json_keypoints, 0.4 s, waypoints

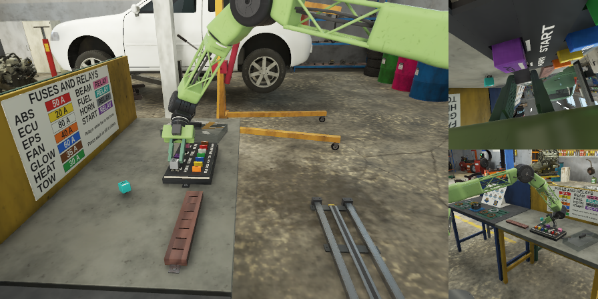R 959 148 55, -38 67 -64, -87 -50 0, 28. Base. Camera 326 781 510, 51 -75 -42, -83 -55 -2
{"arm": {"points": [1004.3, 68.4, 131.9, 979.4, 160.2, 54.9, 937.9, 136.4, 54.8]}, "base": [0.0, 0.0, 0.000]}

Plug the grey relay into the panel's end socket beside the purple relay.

{"arm": {"points": [1005.4, 68.8, 120.5, 967.9, 153.4, 43.4, 950.6, 143.3, 43.4]}, "base": [-0.2, 0.2, 0.000]}
